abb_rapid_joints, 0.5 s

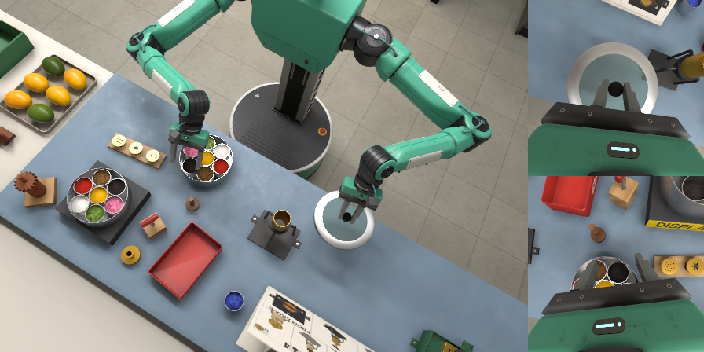R joints 68 26 -61 102 -132 91 46, 674 -73 118, 51 11 -85, 27 -96 3, 70. L joints 67 77 -57 117 -112 81 48, 578 443 160, 50 8 -86, 17 -99 1, 27. Torso joints 557. Base. Camera 1011 307 1194, -37 -12 -92, -50 86 9
T_ROB_R: MoveAbsJ [68.0,26.3,-61.3,102.1,-132.3,91.5,46.4], vmax, fine, tool0;
T_ROB_R: g_MoveTo 70.1;
T_ROB_L: MoveAbsJ [67.0,76.6,-56.5,116.7,-112.3,81.2,47.8], vmax, fine, tool0;
T_ROB_L: g_MoveTo 27.0;
Set_torso [556.7];
Set_base [0.0,0.0,0.0];

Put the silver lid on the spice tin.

T_ROB_R: MoveAbsJ [69.3,35.8,-55.7,96.3,-125.5,88.4,37.4], vmax, fine, tool0;
T_ROB_L: MoveAbsJ [76.2,70.3,-55.3,127.2,-106.4,92.8,54.5], vmax, fine, tool0;
T_ROB_L: g_MoveTo 0.3;
Set_torso [555.8];
Set_base [0.2,0.2,0.0];
